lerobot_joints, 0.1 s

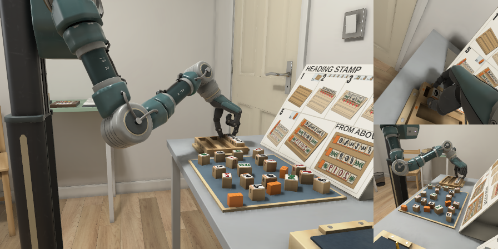R joints 19 14 -37 109 -1 -86 42, 514 -23 37, 1 2 -100, 100 -5 1, 17, tips 16 25 124, 16 68 126, 6 45 63, -10 43 56, -22 42 51. Torso joints 727. Base. Camera 196 -936 263, 19 96 -20, 98 -19 0
{"j1.pos": 19.2, "j2.pos": 14.3, "j3.pos": -37.3, "j4.pos": 108.6, "j5.pos": -1.0, "j6.pos": -86.2, "j7.pos": 42.3, "grip.pos": 17, "thumb_x.pos": 16.1, "thumb_y.pos": 25.0, "thumb_z.pos": 124.2, "index_x.pos": 16.1, "index_y.pos": 67.9, "index_z.pos": 125.7, "middle_x.pos": 6.3, "middle_y.pos": 45.2, "middle_z.pos": 62.7, "ring_x.pos": -10.0, "ring_y.pos": 43.2, "ring_z.pos": 55.6, "little_x.pos": -22.1, "little_y.pos": 41.6, "little_z.pos": 50.6, "t1.pos": 727.0, "forward.pos": 0.0, "left.pos": 0.0, "turn_left.pos": 0.0}

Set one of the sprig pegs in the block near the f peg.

{"j1.pos": 19.3, "j2.pos": 14.2, "j3.pos": -37.3, "j4.pos": 108.9, "j5.pos": -1.0, "j6.pos": -86.5, "j7.pos": 42.3, "grip.pos": 18, "thumb_x.pos": 15.1, "thumb_y.pos": 24.2, "thumb_z.pos": 124.2, "index_x.pos": 15.6, "index_y.pos": 69.0, "index_z.pos": 125.7, "middle_x.pos": 6.3, "middle_y.pos": 43.1, "middle_z.pos": 69.9, "ring_x.pos": -10.0, "ring_y.pos": 41.5, "ring_z.pos": 61.2, "little_x.pos": -21.7, "little_y.pos": 39.9, "little_z.pos": 55.3, "t1.pos": 727.0, "forward.pos": 0.0, "left.pos": 0.1, "turn_left.pos": 0.0}
